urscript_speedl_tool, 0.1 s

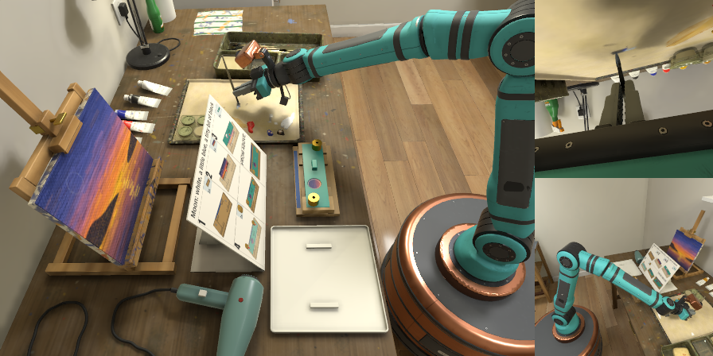R -123 706 928, -88 47 13, -14 0 -99, 5. Base. Camera 763, -3 78 62, 100 4 0

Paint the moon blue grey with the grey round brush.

speedl(in_tool([0.002, 0.012, -0.001, 0.00, 0.00, 0.00]), a=5)
rq_move(255)
set_base([0.000, 0.000, 0.00])
